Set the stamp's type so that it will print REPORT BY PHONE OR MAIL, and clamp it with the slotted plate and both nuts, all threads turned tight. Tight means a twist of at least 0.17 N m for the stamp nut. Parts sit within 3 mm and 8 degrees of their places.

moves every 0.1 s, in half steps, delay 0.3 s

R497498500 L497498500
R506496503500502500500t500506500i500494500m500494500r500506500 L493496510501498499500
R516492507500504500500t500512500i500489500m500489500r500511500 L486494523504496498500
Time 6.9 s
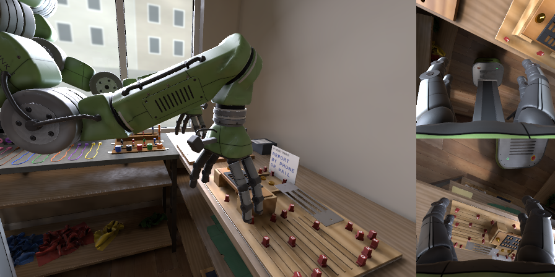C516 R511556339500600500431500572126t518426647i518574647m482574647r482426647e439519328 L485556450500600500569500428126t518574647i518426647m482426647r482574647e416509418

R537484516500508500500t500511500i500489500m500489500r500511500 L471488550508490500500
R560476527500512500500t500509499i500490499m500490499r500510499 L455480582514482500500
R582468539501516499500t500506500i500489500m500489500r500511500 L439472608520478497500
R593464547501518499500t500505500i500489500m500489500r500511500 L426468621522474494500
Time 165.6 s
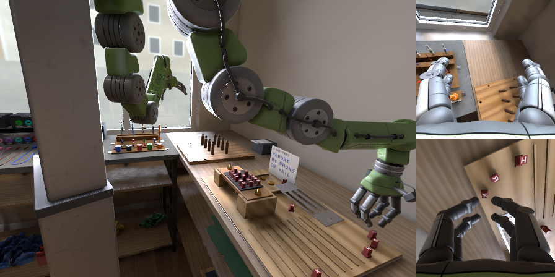C516 R626592371499600500400499497021t518481647i518518647m482518646r482482647e551517355 L449520557510562578596474508126t518574647i518426647m482426647r482574647e435535453

hold
R499500499
hold
hold
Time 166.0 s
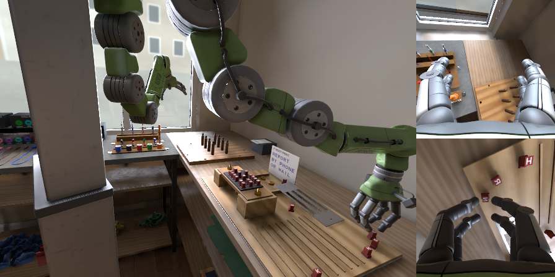C516 R626595371499600500400499497021t518481647i518518647m482518646r482482647e552519355 L448520557510562578596474508126t518574647i518426647m482426647r482574647e435535453

hold
hold
hold
R497498500
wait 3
R497512500500498500500t500505500i500495500m500495500r500505500
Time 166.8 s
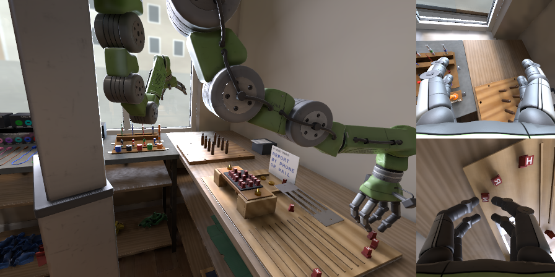C516 R626595371500600500400500497021t518481647i518518647m482518646r482482647e552519355 L448520557510562578596474508126t518574647i518426647m482426647r482574647e435535453

R497522500500496500500
R497516500t500505500i500495500r500505500
Rt500505500i500495500m500495500r500505500
Rt500505500i500495500m500495500r500505500
Rt500500499i500499500m500495500r500505500
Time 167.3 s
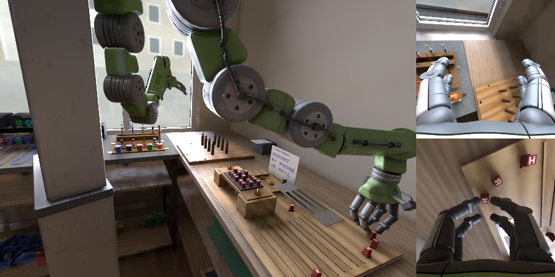C516 R626598371499600500400499495014t518485647i518515647m482515647r482485647e552519355 L448520557510562578596474508126t518574647i518426647m482426647r482574647e435535453

Rt500499499i500500499m500495500r500505500
Rm500495500r500505500
Rt500501500i500497499m500499500r500501500
R499494499t500505498i500491497m500495497r500505497
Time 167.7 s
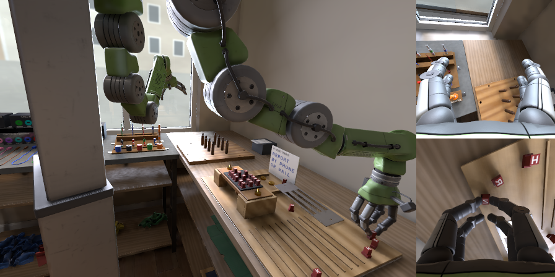C516 R626598371500600500400500495009t518488647i518513648m482510647r482490647e552519355 L448520557510562578596474508126t518574647i518426647m482426647r482574647e435535453

R497482500t500507498i500489497m500493496r500507496
R496464502i500491497
R485432507500498500500
R468408516
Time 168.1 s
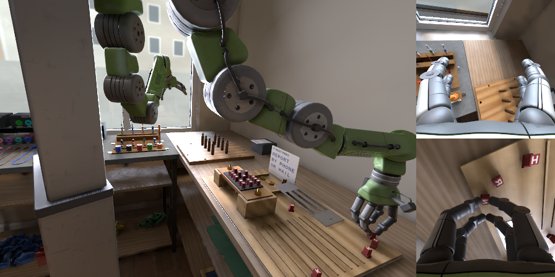C516 R626598371500600500400500495009t518487646i518512646m482507646r482493647e552519355 L448520557510562578596474508126t518574647i518426647m482426647r482574647e435535453

R441402535500494500500
R415412551500492500500
R395440566499490501500
R384468572500488503500
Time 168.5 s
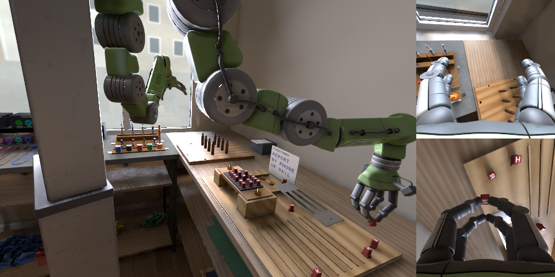C516 R623585373500600500400500494008t518488647i518511647m482506646r482494646e547518355 L449520557510562578596474508126t518574647i518426647m482426647r482574647e435535453

R380488573500488503500
R381498575500488503500e425508506
R380500576500488503500e431506503
R380500573500488503500e438508499
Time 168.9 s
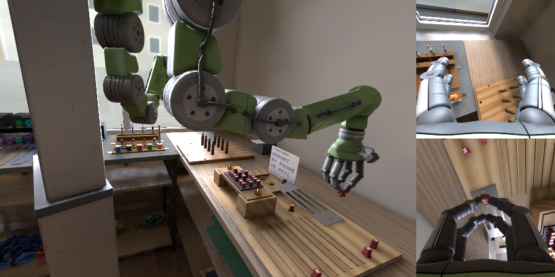C516 R602572386501600500401501487008t518488647i518511647m482506646r482494646e530519357 L448520557510562578596474508126t518574647i518426647m482426647r482574647e435535453

R379502572500488503500e446512498
R379502575500488503500e453510500
R379502575500488503500e460508501
R380500573503488503500e469504504
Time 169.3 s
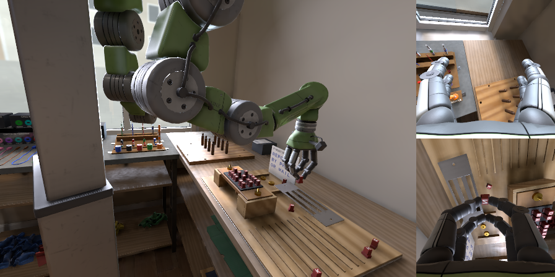C516 R577571402501600500402501478008t518488647i518511647m482506646r482494646e515521357 L448520557510562578596474508126t518574647i518426647m482426647r482574647e435534453

R386500571503490503500
R395502563500490503500
R416504550500492503500
R441508532501494501500
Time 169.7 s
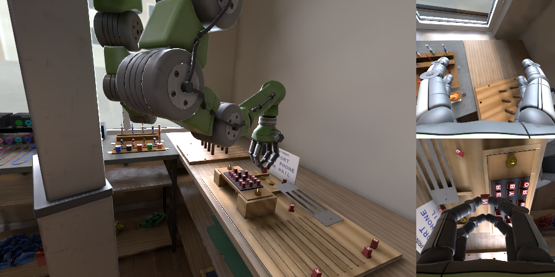C516 R551571418501600500405501470008t518488647i518511647m482506646r482494646e506523357 L448520557510562578596474508126t518574647i518426647m482426647r482574647e435534453

R469516518
R489524503
R499520499
R500514497
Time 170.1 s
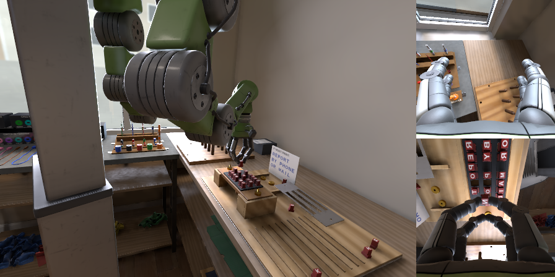C516 R534572429501600500407501464008t518488647i518511647m482506646r482494646e503524360 L448520557510562578596474508126t518574647i518426647m482426647r482574647e435534453

hold
R500502497
hold
hold
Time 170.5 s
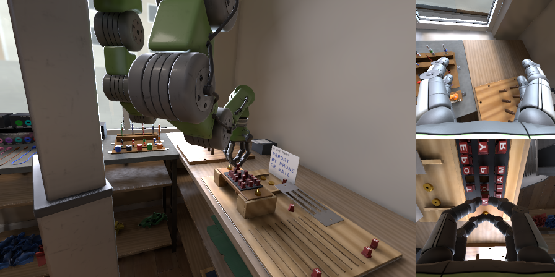C516 R532576430500600500407500464008t518488647i518511647m482506646r482494646e502526360 L448520557510562578596474508126t518574647i518426647m482426647r482574647e435534453

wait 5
R500500497
hold
hold
hold
R501510499
R501520499
R501520499
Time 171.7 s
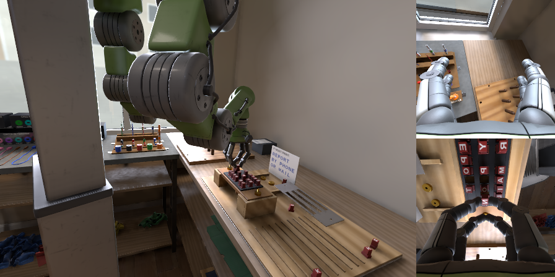C516 R532577430500600500407500464008t518488647i518511647m482506646r482494646e502527360 L448520557510562578596474508126t518574647i518426647m482426647r482574647e435534453

R500514497
R498510496
R500506497
R500504497
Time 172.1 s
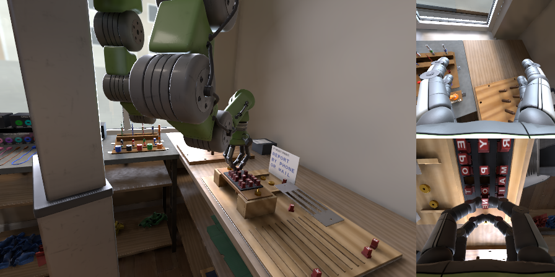C516 R532580430500600500407500464008t518488647i518511647m482506646r482494646e502528360 L448520557510562578596474508126t518574647i518426647m482426647r482574647e435534453

hold
hold
R500498497500498500500t500505498i500494498m500495498r500505498
Rt500502499i500498499m500498499r500502499
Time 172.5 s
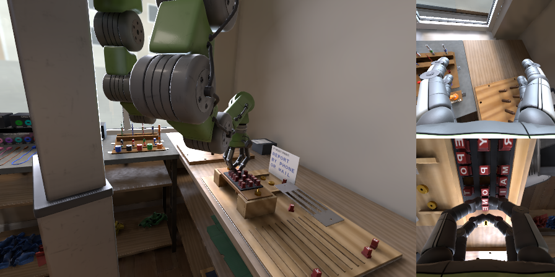C516 R532582430500600500407500464008t518488647i518511647m482506646r482494646e502529360 L448520557510562578596474508126t518574647i518426647m482426647r482574647e435534453

Rt500499500i500501500m500501500r500499500
Rt500498500i500501500m500501500r500499500
Rt500498500i500502500m500502500r500498500
R500496497500502500500t500498500i500503500m500503500r500497500
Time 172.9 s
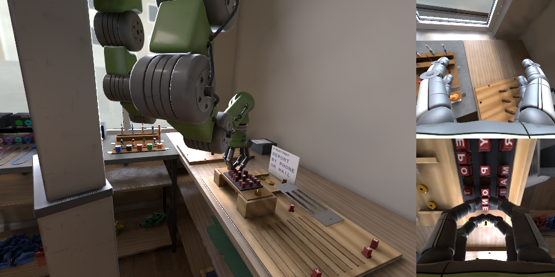C516 R533582430500600500407500463008t518487647i518512647m482506646r482494646e502528360 L448520557510562578596474508126t518574647i518426647m482426647r482574647e435534453

R500482497t500495500i500507500m500508500r500492500
R503472497m500509500r500491500
R514472494501506499500t500498500i500504500
R534480488503516500500i500501500m500504501r500495501
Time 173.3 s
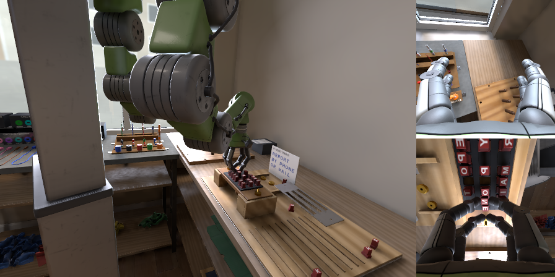C516 R533582430500600500407500464013t518485647i518513647m482509646r482492646e502528360 L448520557510562578596474508126t518574647i518426647m482426647r482574647e435534453

R567488479506530503500m500502501
R597496468509542503500
R619498453510552501500
R627496439511558500500
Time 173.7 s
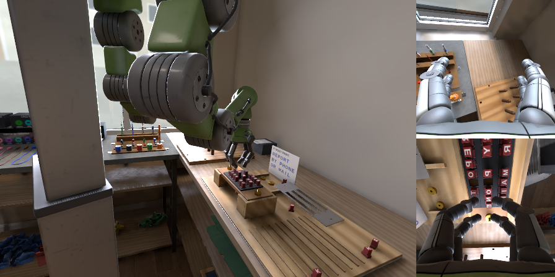C516 R536576429501600501405501469022t518481647i518519647m482517646r482483646e503527360 L448520557510562578596474508126t518574647i518426647m482426647r482574647e435534453

R626496426513560498500
R621498417513562495500
R612496408511562494500e525506480
R607498400510560493500e522504477
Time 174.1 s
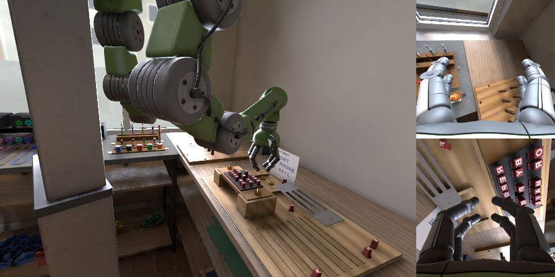C516 R560576421500600508400500505022t518481647i518519647m482518647r482482647e509528359 L448520557510562578596474508126t518574647i518426647m482426647r482574647e435534453

R599498393510560493500e516504474
R591498385508562491500e512508473
R581498381508562488500
R572504375508562488500
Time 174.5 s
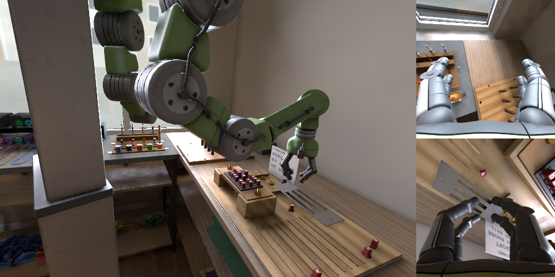C516 R585575402508598515413499548022t518481647i518519647m482518647r482482647e515530355 L448520557510562578596474508126t518574647i518426647m482426647r482574647e435534453

R562526371505560489500
R552552373503558489500
R537564394501548490500
R524560420503536491500
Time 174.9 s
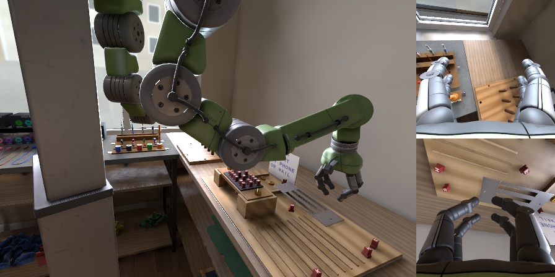C516 R604576377521596516443499582022t518481647i518519647m482518647r482482647e517532349 L448520557510562578596474508126t518574647i518426647m482426647r482574647e435535453

R512548453500522494500
R504536479498510496500
R500522494
R499514499
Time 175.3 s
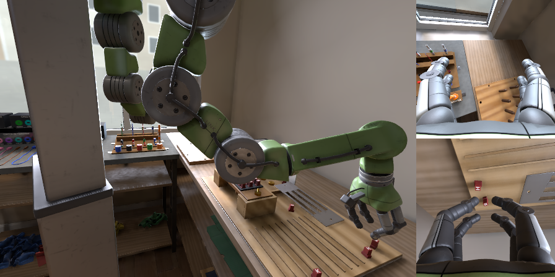C516 R613587354531594509475499597022t518481647i518519647m482518647r482482647e517537344 L448520557510562578596474508126t518574647i518426647m482426647r482574647e435535453

R497508500
hold
hold
R500500500
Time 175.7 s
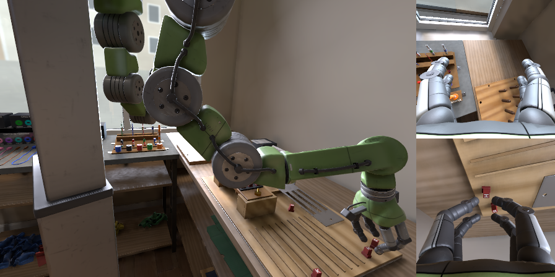C516 R614593351533594507479500598022t518481647i518519647m482518647r482482647e516538344 L448520557510562578596474508126t518574647i518426647m482426647r482574647e435535453

hold
hold
R499498499
hold
hold
R497498500
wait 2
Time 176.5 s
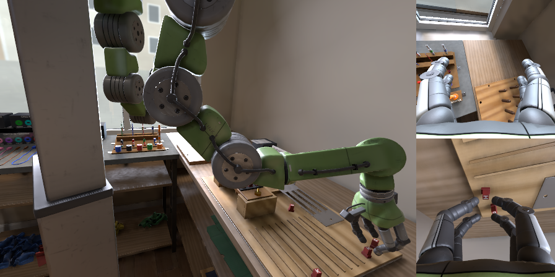C516 R614594352534594507479500598022t518481647i518519647m482518647r482482647e516539344 L448520557510562578596474508126t518574647i518426647m482426647r482574647e435535453

hold
R499512499500504500500t500506500i500495500m500495500r500506500
R497522500500508500500
R497516500t500506500i500495500m500494500r500506500
Rt500506500i500495500m500494500r500506500
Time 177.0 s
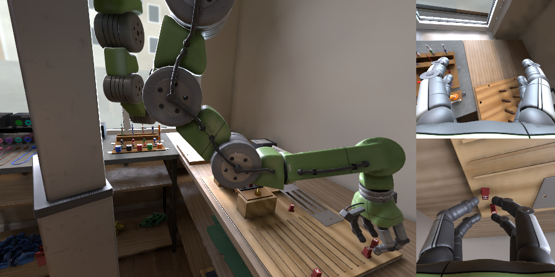C516 R613594352534594507479500598022t518481647i518519647m482518647r482482647e515539344 L448520557510562578596474508126t518574647i518426647m482426647r482574647e435535453

Rt500506500i500495500m500494500r500506500
Rt500500499i500499500m500494500r500506500
Rm500494500r500506500
Rt500506498i500492497m500496498r500504498
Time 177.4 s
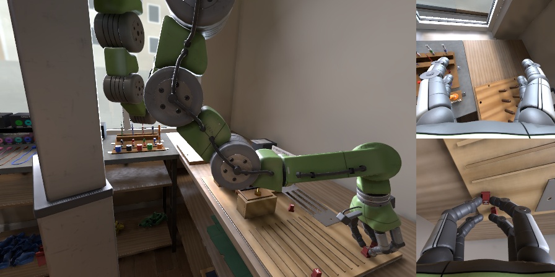C516 R613597352534594506483500598010t518488647i518514647m482512647r482488647e515539344 L448520557510562578596474508126t518574647i518426647m482426647r482574647e435535453

Rt500510497i500489496m500493496r500508496
R499496499
R499482499i500489496
R499464501r500506497
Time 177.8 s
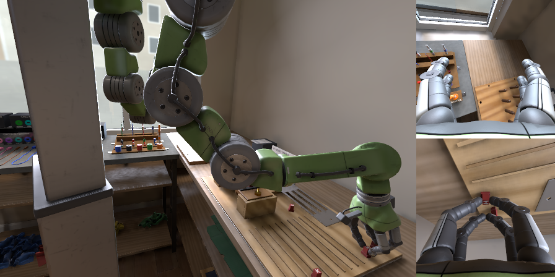C516 R613597352534594506483500598009t518488647i518514647m482507647r482493647e515539344 L448520557510562578596474508126t518574647i518426647m482426647r482574647e435535453

R497434514500506500500
R497410533500514500500
R492404564500524500500
R484412595501534501500
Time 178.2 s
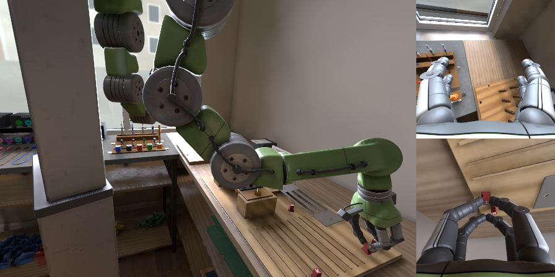C516 R613594352534594506483500598007t518490647i518514647m482506646r482494646e515539344 L448520557510562578596474508126t518574647i518426647m482426647r482574647e435535453

R472438617501544501500
R460466625501548501500
R445488624500550500500
R432496618500550500500
